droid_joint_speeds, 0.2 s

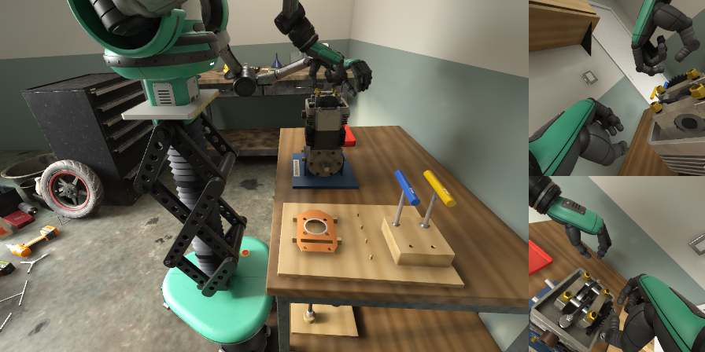R joints 109 17 -112 114 57 -72 102, 422 53 1070, 5 0 -100, 99 10 5, 11, tips 18 29 106, 18 66 108, 6 44 74, -10 40 66, -21 39 60. L joints 18 23 0 93 84 -67 -60, 534 166 1041, 32 -49 -81, -42 69 -59, 16, tips 15 -31 124, 21 -62 125, 4 -62 125, -12 -63 122, -28 -65 109. Torso joints 376. Base. Camera 313 -736 1242, -11 85 -51, 99 9 -6

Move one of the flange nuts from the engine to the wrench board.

[-0.14, -0.29, 0.02, -0.08, -0.05, -0.15, 0.27, 0.89, 0.000, 0.000, 0.000, 0.000, 0.000, 0.000, 0.000, 0.000, 0.000, 0.000, 0.000, 0.000, 0.000, 0.000, 0.000, 0.00, -0.01, -0.01, -0.01, -0.01, 0.01, -0.01, 0.83, 0.000, 0.000, 0.000, 0.000, 0.000, 0.000, 0.000, 0.000, 0.000, 0.000, 0.000, 0.000, 0.000, 0.000, 0.000, 0.004, 0.000, 0.000, 0.00]
